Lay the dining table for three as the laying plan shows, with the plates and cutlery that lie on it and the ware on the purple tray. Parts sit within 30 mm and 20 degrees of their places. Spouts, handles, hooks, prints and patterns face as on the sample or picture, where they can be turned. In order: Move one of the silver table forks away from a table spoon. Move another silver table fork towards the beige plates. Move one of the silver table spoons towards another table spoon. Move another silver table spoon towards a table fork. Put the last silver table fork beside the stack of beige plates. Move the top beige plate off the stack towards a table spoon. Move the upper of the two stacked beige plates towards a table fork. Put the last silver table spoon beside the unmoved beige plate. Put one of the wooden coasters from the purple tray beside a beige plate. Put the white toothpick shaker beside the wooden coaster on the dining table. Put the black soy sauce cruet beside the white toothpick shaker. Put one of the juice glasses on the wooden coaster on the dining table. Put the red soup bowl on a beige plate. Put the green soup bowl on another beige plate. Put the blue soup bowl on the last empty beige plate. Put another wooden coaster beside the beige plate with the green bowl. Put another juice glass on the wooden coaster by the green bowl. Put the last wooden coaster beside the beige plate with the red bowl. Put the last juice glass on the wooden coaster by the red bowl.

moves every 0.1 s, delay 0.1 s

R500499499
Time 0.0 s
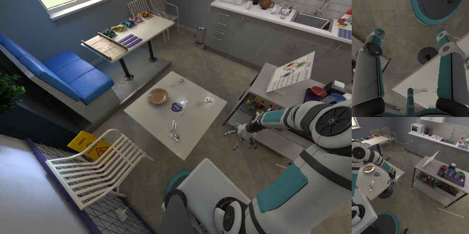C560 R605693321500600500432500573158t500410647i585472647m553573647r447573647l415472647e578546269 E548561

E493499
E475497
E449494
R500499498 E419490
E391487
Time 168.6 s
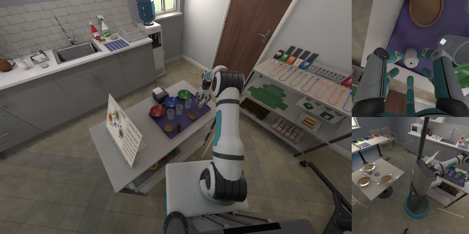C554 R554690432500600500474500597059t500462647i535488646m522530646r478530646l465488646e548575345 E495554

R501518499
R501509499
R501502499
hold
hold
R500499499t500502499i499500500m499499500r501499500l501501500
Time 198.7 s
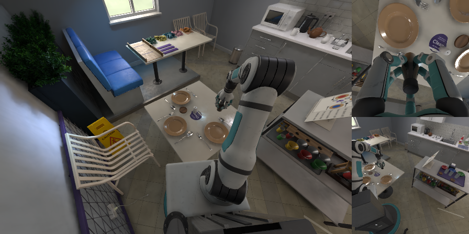C554 R583670403500600500492500600036t500474646i524492647m515521647r485521647l475492646e559550322 E495554

R474532521500486500500
R472535522501485500500
R472535523501485500500
R472534523501484500500
R472535522500484500500
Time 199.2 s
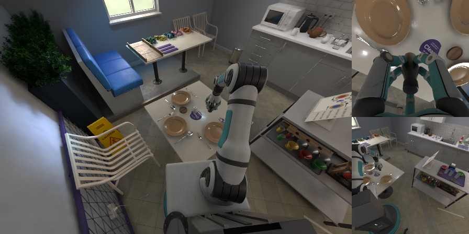C554 R570688415500600500467500594036t500474646i524492647m515521647r485521647l475492646e555563335 E495554

R473536522500486500500
R476536520501487501500
R483537513501490501500
R491537507501495500500
R497534502501498500500
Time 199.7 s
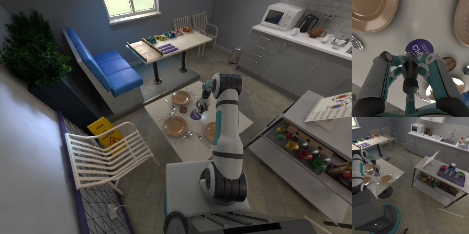C554 R556709425500600499444500583036t500474646i524492647m515521647r485521647l475492646e549581347 E495554

R500529500
R501521499
R501513499
R500505499
R500500499
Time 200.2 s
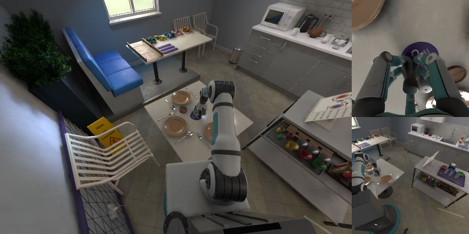C554 R555724426500600500443500582036t500474646i524492647m515521647r485521647l475492646e549592351 E495554

hold
hold
R501499499t500505498i493502497m495495497r506493496l507503497
Rt500501500i499500500m500499500r500499500l501500500
Rt500499500i501500500m500501500r500501500l499500500
Rm500501500r500501500
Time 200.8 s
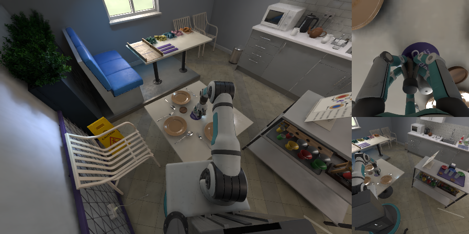C554 R555724426500600500443500582037t500474646i525492647m515521647r484522647l474492646e549592352 E495554

Rt500499499i501500499r500501499l499500499
Rm501501500
Rt500495500i505498500m503504500r497504500l495499500
Rt500492500i509497500m506508499r495507500l492497500
hold
Rt500496500m503504500l496498500
